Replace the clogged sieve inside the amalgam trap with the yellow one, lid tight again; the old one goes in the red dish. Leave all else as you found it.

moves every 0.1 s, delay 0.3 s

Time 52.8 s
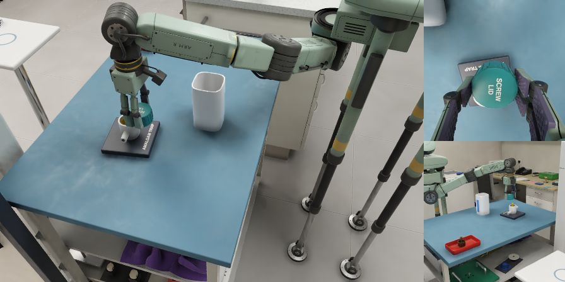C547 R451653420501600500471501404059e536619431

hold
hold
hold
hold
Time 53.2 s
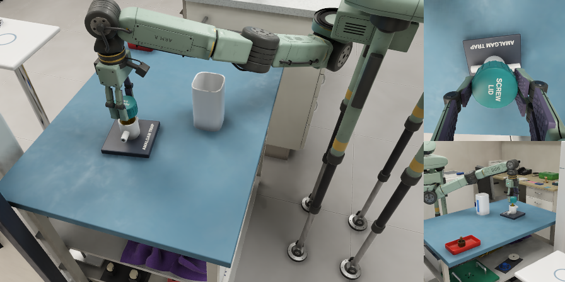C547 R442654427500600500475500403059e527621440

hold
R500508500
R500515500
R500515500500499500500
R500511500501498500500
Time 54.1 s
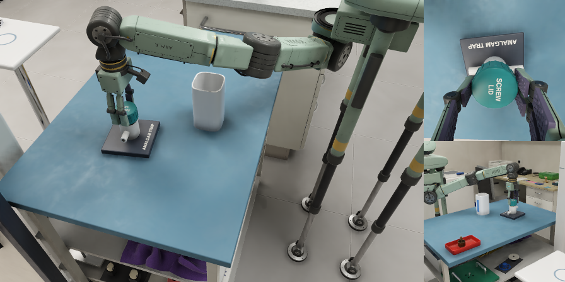C547 R442660427500600500476500403059e528623437

hold
hold
hold
R500501500500523500500
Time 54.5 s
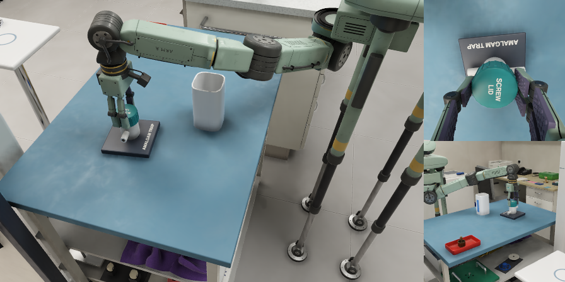C547 R441662427500600500477500403059e529624436

R500501500500547500500
R500501500500556500500
R500501500500558500500
R500501500500557500500
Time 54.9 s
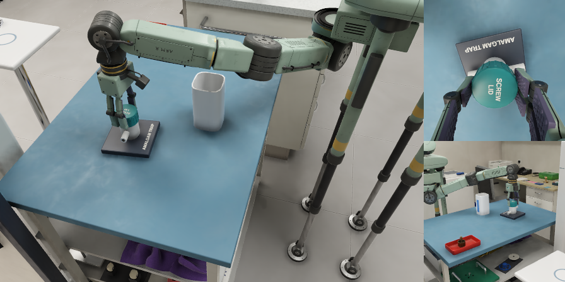C547 R442662427500600500456500410059e529624436

R500501500500557500500
R500501500500558500500
R499501500500558500500
R499501500500558500500
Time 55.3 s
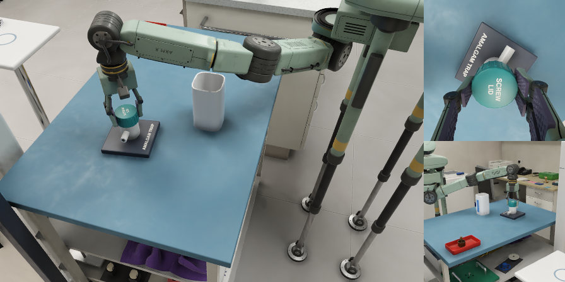C547 R442662427500600500404500472059e528625436

R499501500500558501500
R499501500501558501500
R499501500501558500500
R499501500501557501500
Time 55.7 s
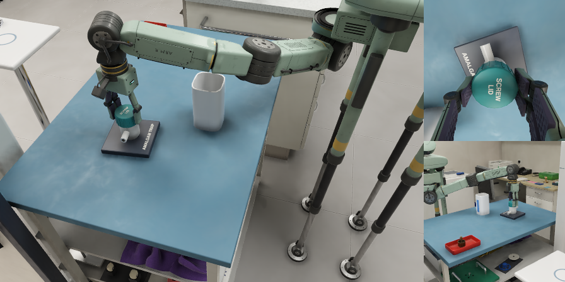C547 R442662427500600500415500552059e528626435

R499501501501557501500
R499501501501558501500
R499501501501557501500
R499501501501558500500
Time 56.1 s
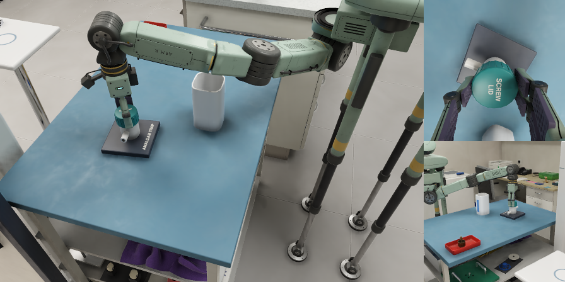C547 R442662427500600500472500596059e528627435

R499501501501558500500
R499501501501558500500
R499501501501558500500
R500501501501557500500
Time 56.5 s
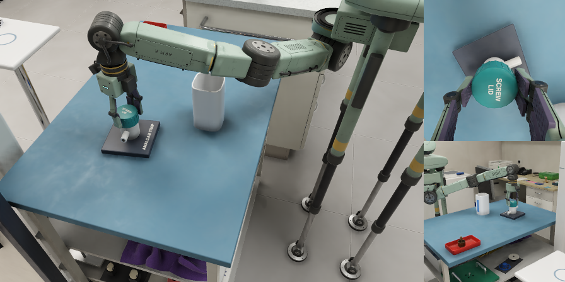C547 R442662427500600499561501579059e528627435

R500501501501558500500
R500501501501558500500
R500501501501556500500
R500501501501558500500
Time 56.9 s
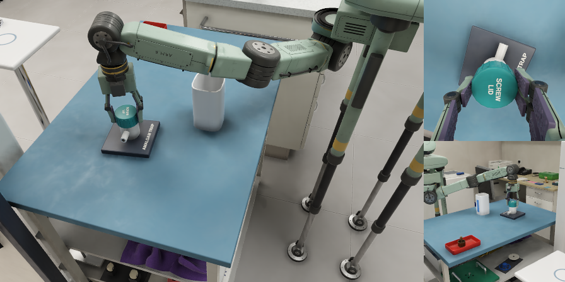C547 R442662427500600499600500507059e528628435

R500501501501558500500
R500501501501557500500
R500501501500553500500
R501501501500534500500
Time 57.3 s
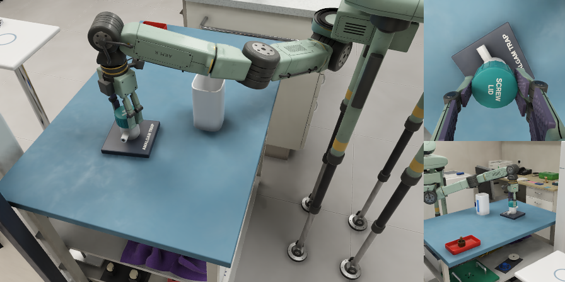C547 R441663427499600500572500430059e528629435

R501501500501513500500
hold
hold
R500501500500499499514
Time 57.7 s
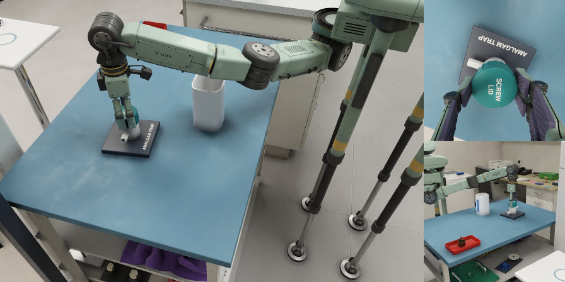C547 R441663427499600500519500402059e528629435

hold
hold
hold
R501500500500496501500
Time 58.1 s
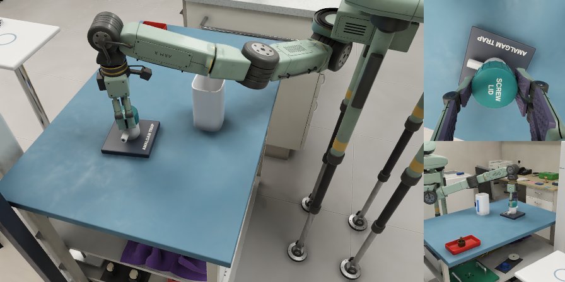C547 R441663427500600500518500402063e527629435

R500500500500477500500
R500500500500456500500
R500499501500445500500
R500499500500442500500
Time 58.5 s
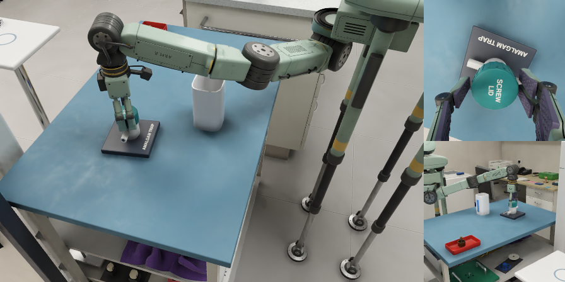C547 R442663427500600500524500403073e527629435

R500500500500443500500
R500501500500443500500
R500500500500443500500
R500499500500443500500
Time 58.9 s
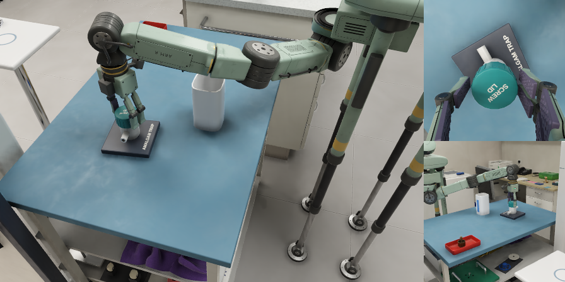C547 R442663427500600500586500449073e528629435

R500500500500443500500e498502500
R500500500500443500500
R500500500500443500500
R500500500500442500500
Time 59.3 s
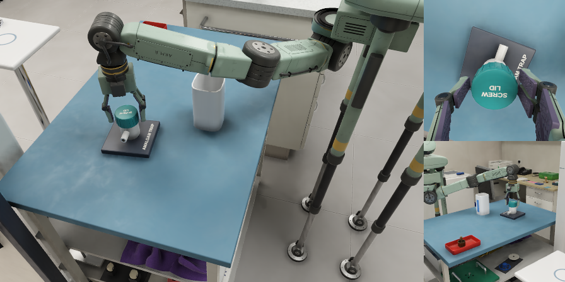C547 R442663427500600500598500519073e528628435

R500500500500443500500
R500500500500443500500
R500500500500443500500
R500500500500443500500
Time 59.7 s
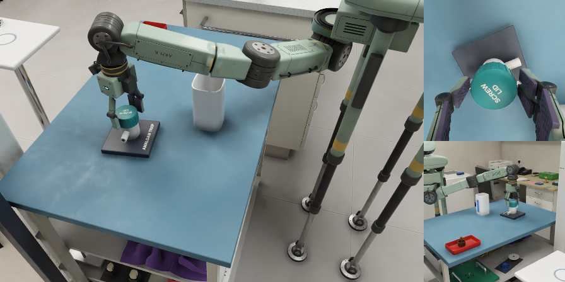C547 R442663427500600500542500591073e528628435

R500499500500444500500
R500499500500442500500
R500500500500442500500
R500500500500442500500
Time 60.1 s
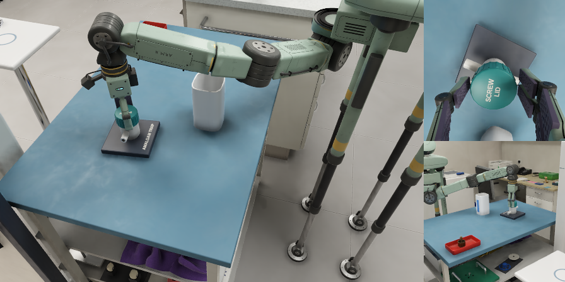C547 R442663427500600500462500592073e528628435

R500500500500443500500
R500500500500444500500
R500500500501443500500
R500500500501442500500
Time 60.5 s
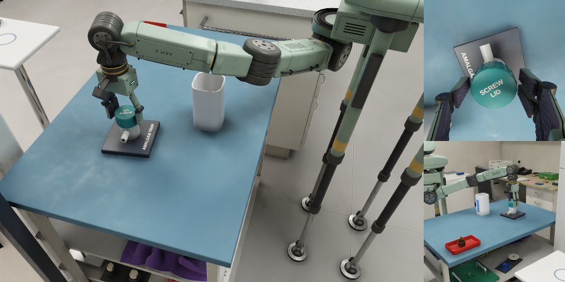C547 R442663427500600500405500532073e528627435

R500500500500443499500
R500500500500443499500
R500500500500444500500
R501500500500446500500
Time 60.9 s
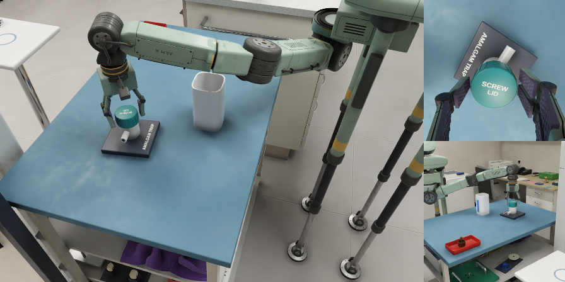C547 R442663427500600500413500451073e528626435

R500499500500467500500
R500500500500487500500
hold
hold
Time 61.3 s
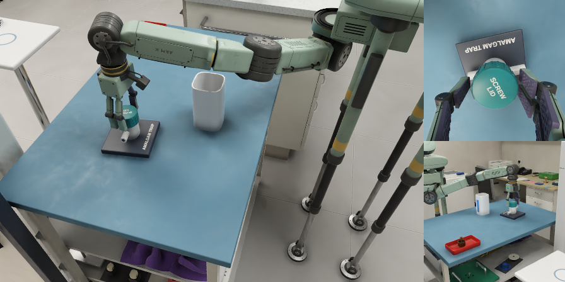C547 R442663427500600500472500404073e529624436

R500500500500500500460
R500500500500500500460
R500500500500500500460
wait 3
R500500500500500500460
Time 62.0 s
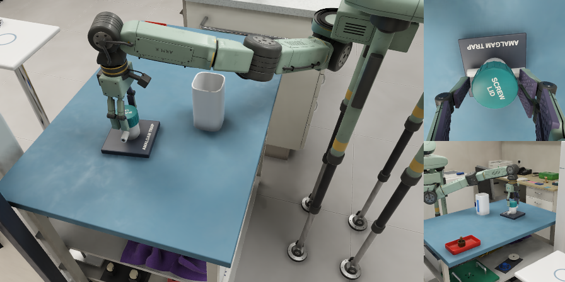C547 R442663427500600500477500403073e529624436

R500500500500500500460
R500500500500500500490
R500500500500500500490
R500500500500500500490
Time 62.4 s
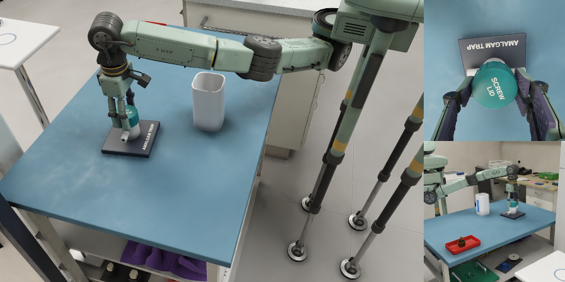C547 R442663427500600500477500403060e529624436

hold
R500500500500504500500
R500500500500522500500
R500501500500543500500
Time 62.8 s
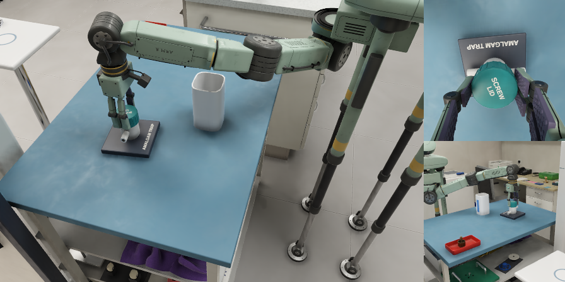C547 R442663427500600500477500403059e529624436

R500501500500553500500
R500501500500554500500
R500502500500554500500
R500502500500555500500
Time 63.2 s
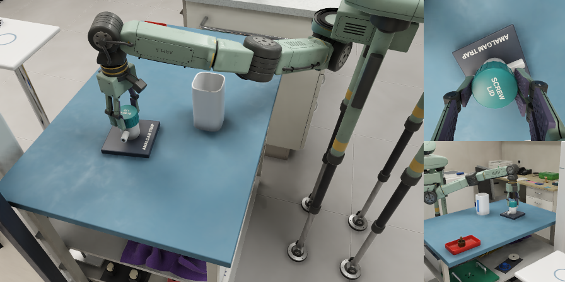C547 R442663427500600500439500421059e529625435

R499502500500555500500
R499503500500555500500
R499503500500555500500
R499503500501554500500
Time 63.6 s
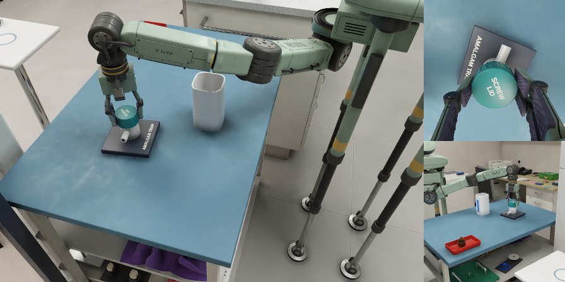C547 R442663427500600500401500487059e528626435

R499503500501555500500
R499503501500555500500
R499503501500556500500
R499503501501556500500
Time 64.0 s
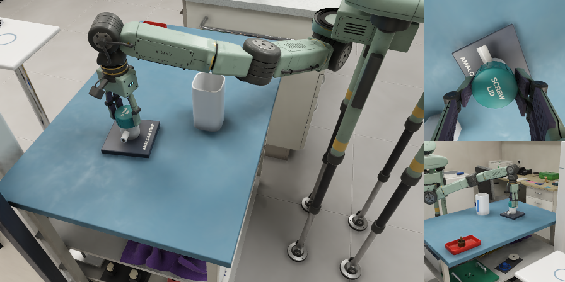C547 R442663427500600500416500554059e528627435

R499503501501555500500
R499503501501555500500
R499503501501555500500
R500503501501556500500
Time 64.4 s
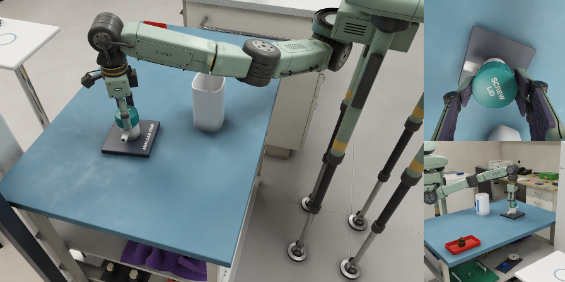C547 R442663427500600500490500600059e528627435

R500503501501555500500
R500503501501554500500
R500503501501555500500
R500503501501555500500
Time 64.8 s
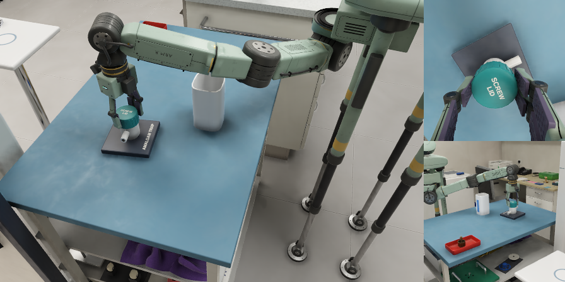C547 R442663427500600499557501582059e528628435

R500503501501555500500
R500503501501554500500
R500503501500554500500
R500503501500554500500
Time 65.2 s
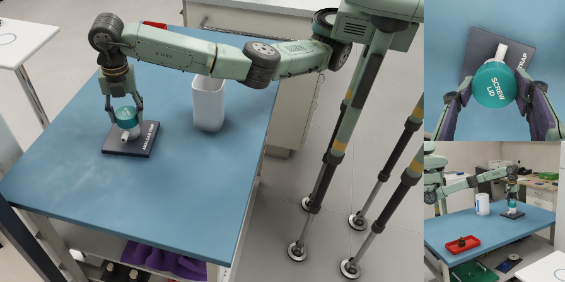C547 R442663427500600500599501517059e528628434

R500503501500555499500
R500503500500552499500
R500503500500533500500
hold
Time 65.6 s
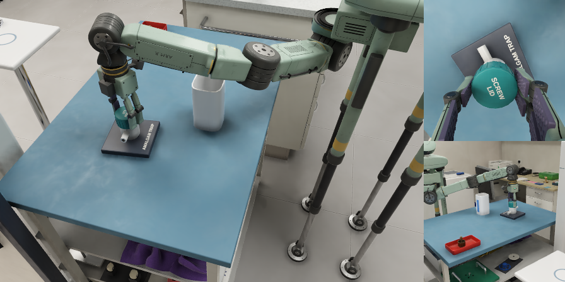C547 R442663427499600500575500434059e528629434

hold
hold
R500503500500500499514
hold
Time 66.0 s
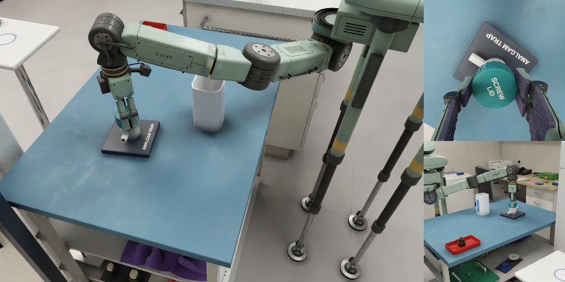C547 R442663427499600500543500410059e528629434

hold
hold
hold
hold
R500499500500487500500
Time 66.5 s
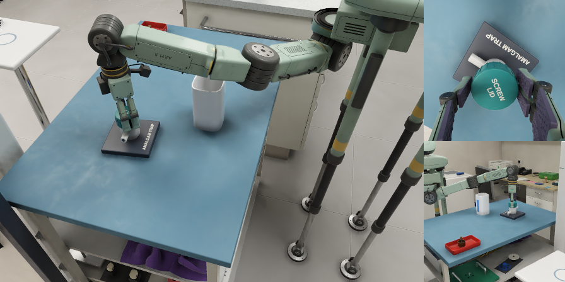C547 R442664427500600500543500410070e527630434

R500499500500465500500
R500499500500450500500
R500499500500445500500
R500499500500444500500
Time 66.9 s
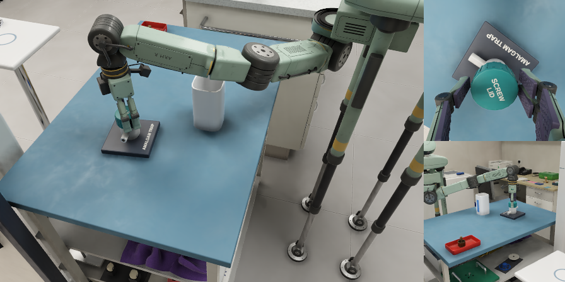C547 R442664427500600500545500411073e527630434

R500500500500443500500
R500500500500443500500
R500499500500443500500
R500499500500456500500
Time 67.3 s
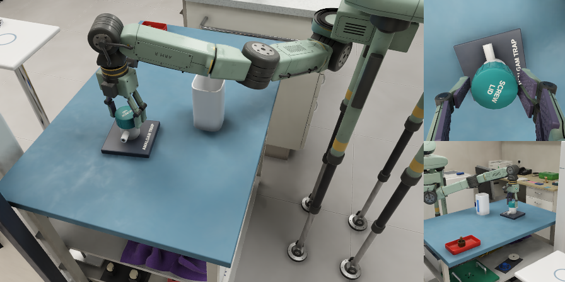C547 R442663427500600500596500472073e528629435

R500500500500478500500
hold
hold
R500500500500501500460
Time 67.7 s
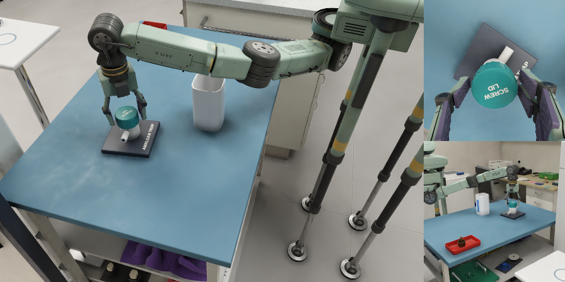C547 R442663427500600500589500546073e528628435

R500500500500501500460
R500500500500500500460
R500500500500500500460
R500500500500500500460
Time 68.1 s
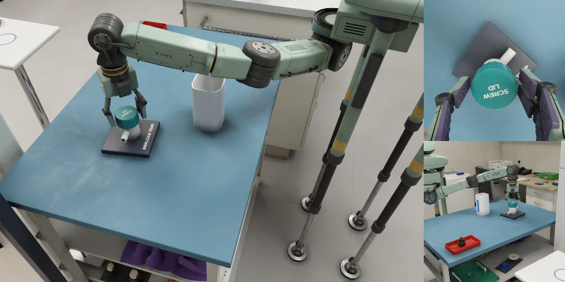C547 R442663427500600500586500551073e528628435

R500500500500500500490
R500500500500500500490
R500500500500500500490
R500501500500501500500
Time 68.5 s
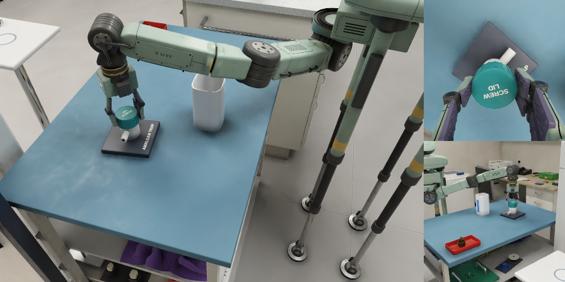C547 R442663427500600500586500551060e528628435

R500503500500508500500
R500506500500518500500
R500506500500533500500
R500507500500545500500
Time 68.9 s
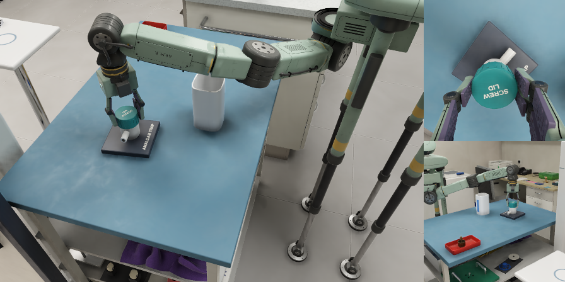C547 R442663427500600500586500551059e528628435

R500507500500545500500
R500507500500539500500
R500507500500531500500
R500507500500524500500
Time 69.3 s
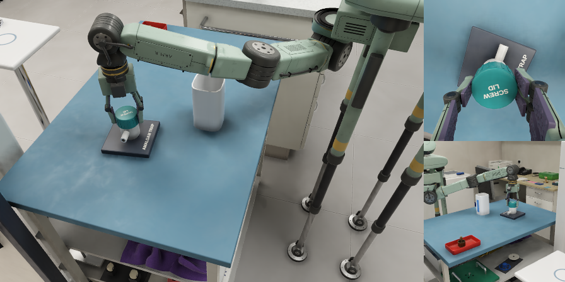C547 R442663427500600500599500511059e528628435

R500507500501516500500
hold
hold
R499506499500507500500
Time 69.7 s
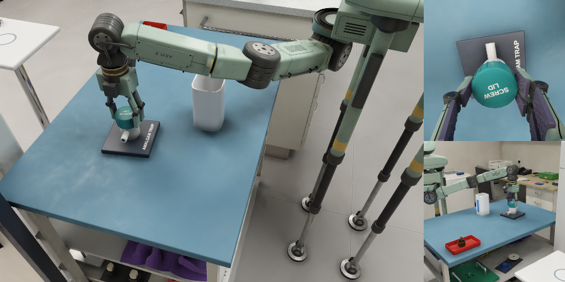C547 R442663427499600500595501468060e528629434

R499506499500510500500
hold
R499506498500505499500
hold
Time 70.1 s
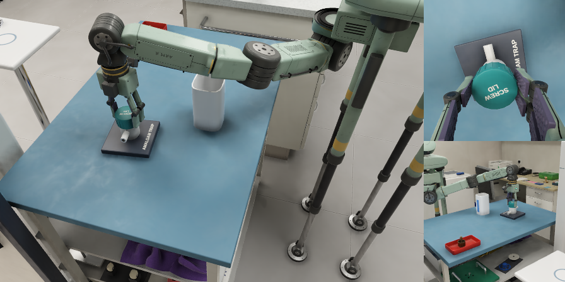C547 R442663427499600500592501461059e528629434

hold
R499505498500503500524
R499503498
R499501498
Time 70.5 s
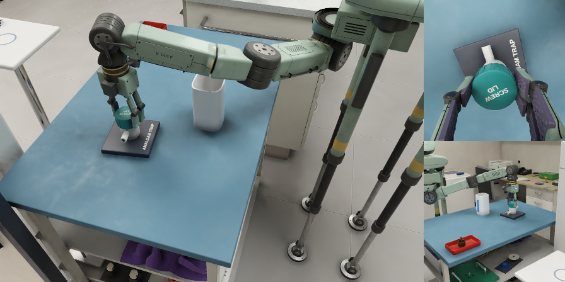C547 R442663427500600500590501457059e528629434

R500496500
R500493500
R500491500
R500484500
